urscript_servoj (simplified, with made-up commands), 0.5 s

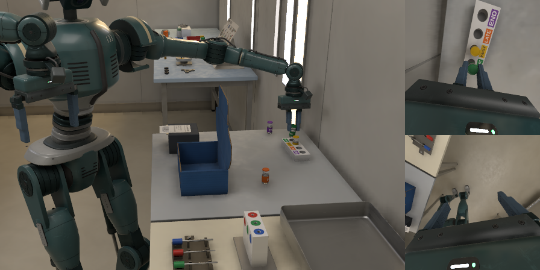R joints -17 121 30 117 -59 85 -141, 361 -317 1178, 0 0 -100, 0 -100 0, 110. L joints 64 68 -73 46 95 -75 -67, 456 622 926, 10 -10 -99, -68 -74 0, 21. Torso joints 470. Base. Camera 1187 -825 1521, -58 73 -37, 78 63 0
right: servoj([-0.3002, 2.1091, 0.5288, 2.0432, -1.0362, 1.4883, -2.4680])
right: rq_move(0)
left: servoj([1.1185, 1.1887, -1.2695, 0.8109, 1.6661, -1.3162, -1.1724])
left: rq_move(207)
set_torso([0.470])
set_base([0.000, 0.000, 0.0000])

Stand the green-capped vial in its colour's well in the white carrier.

left: servoj([1.1079, 1.1846, -1.2713, 0.8089, 1.6614, -1.3034, -1.1702])
left: rq_move(221)
set_base([0.000, 0.000, 0.0002])
